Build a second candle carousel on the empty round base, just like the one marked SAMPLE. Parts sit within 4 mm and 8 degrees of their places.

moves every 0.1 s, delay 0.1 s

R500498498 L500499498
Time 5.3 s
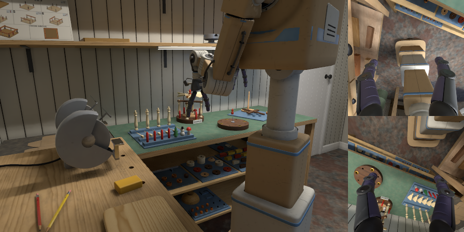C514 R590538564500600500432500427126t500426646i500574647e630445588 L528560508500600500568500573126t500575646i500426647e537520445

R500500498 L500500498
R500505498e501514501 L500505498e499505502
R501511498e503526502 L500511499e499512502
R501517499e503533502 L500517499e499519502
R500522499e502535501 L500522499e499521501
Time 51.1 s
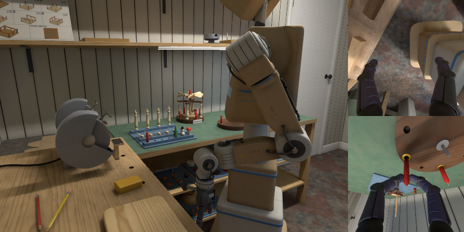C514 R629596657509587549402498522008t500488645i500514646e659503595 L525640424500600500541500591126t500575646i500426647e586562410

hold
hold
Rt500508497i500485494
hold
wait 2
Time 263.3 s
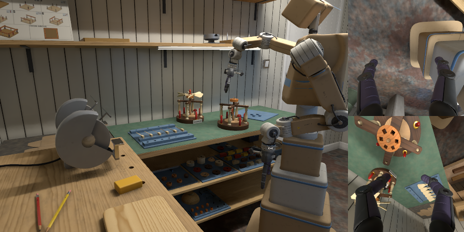C514 R583554640479598503485500401069t500457646i500543647e644474650 L602640495500600500551500586126t500575646i500426647e658562472

B547556517
B546556517
B545554516
B545553516
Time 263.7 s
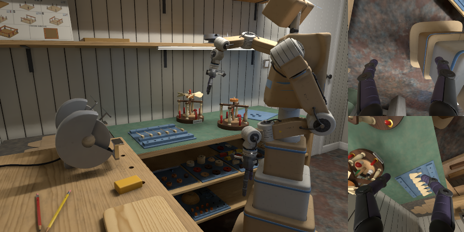C514 R550554625479598502490500400069t500457646i500543647e611474639 L576640482500600500547500588126t500575646i500426647e633562462

B541549515
B538546514
B534540512
B529534511
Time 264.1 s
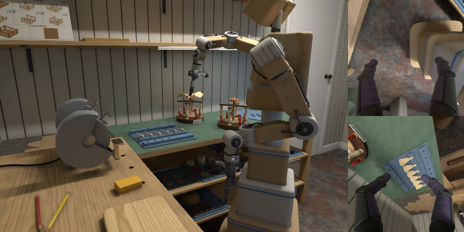C514 R522554611479598502494500400069t500457646i500543647e583474628 L554640469500600500543500590126t500575646i500426647e613562453

B523527509
B517521506
B511513504
hold
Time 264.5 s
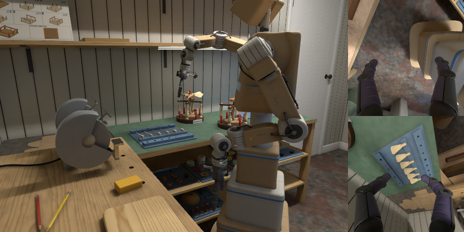C514 R507554604479598501496500400069t500457646i500543647e571474623 L543640462500600500541500591126t500575646i500426647e604562448

hold
hold
hold
hold
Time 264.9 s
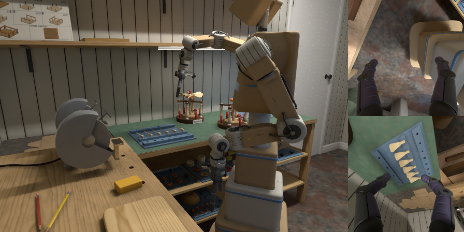C514 R507554604478598501497500400069t500457646i500543647e570474623 L543640462500600500541500591126t500575646i500426647e604562448

hold
hold
hold
R503507501t500509500i500492500
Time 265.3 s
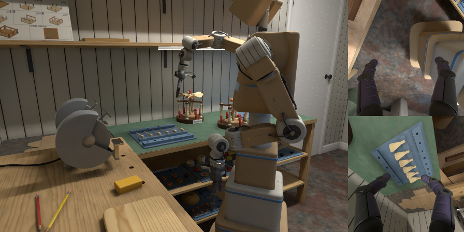C514 R507554603479598501497500400069t500457646i500543647e570474623 L542640462500600500541500591126t500575646i500426647e604562447

R504516502500502500500t500512500i500488500
R505529503500510498500t500512500i500488500
R505536505499520496500t500512500i500488500
R506539505499527495500t500512500i500488500
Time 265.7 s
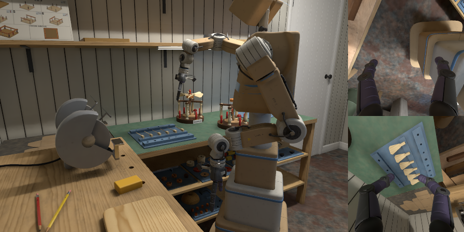C514 R508563605481598502487500401047t500469646i500532647e568481623 L542640462500600500541500591126t500575646i500426647e604562447

R506537505498532494500t500502499i500496499
R506536504498534494500t500509497i500485496
R506535505497533495500t500502500i500497500
R506536505496533495500t500511498i500486496
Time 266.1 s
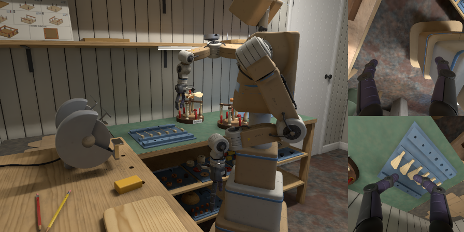C514 R510579607491599506445500416025t500478644i500520645e563493619 L542640462500600500541500591126t500575646i500426647e604562447

R506537505496533496500t500500502i500501502
R506538505496530497500t500505499i500491498
R506538506496525498500t500497502i500505503
R506531505498515499500
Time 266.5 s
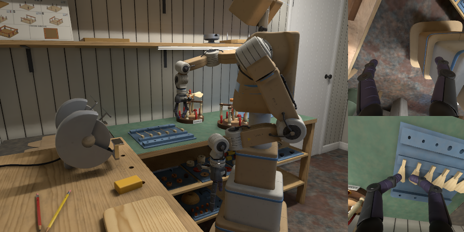C514 R513595609499600501414500448014t500483645i500514645e561505616 L542640462500600500541500591126t500575646i500426647e604562447

R504522503i500506502
R502511501
Rt500499500
hold
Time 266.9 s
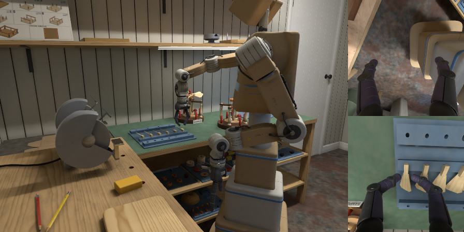C514 R514603610500600501410500456022t500481646i500519647e562510615 L542640462500600500541500591126t500575646i500426647e604562448

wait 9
R501498499
hold
hold
hold
R501507500499500500500
R501515500
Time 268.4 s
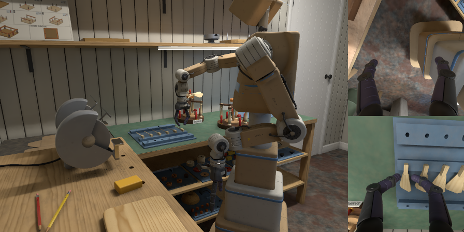C514 R513603610500600501410500456023t500480646i500519647e561510615 L542640462500600500541500591126t500575646i500426647e604562448

R502519499
R501516499
R501510499
R501503500
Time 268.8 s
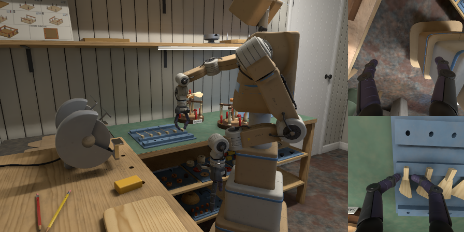C514 R513611610500600500410500456023t500480646i500519647e561515611 L542640462500600500541500591126t500575646i500426647e604562447

hold
hold
hold
R502499500t500505500i500494500
hold
